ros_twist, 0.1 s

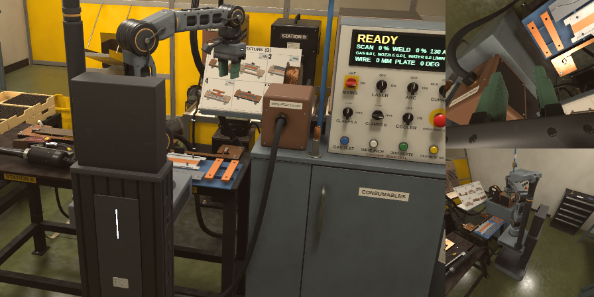R 290 -202 442, -1 0 -100, 43 91 -1, 35. Base. Camera -1409 -529 870, 91 18 -37, 21 -98 2

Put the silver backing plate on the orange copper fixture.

twist: {linear: {x: 0.141, y: 0.153, z: -0.183}, angular: {x: -0.03, y: -0.01, z: -0.61}}
gripper: {position: 0.035}
cmd_vel: {linear: {x: 0.000, y: 0.000}, angular: {z: 0.00}}
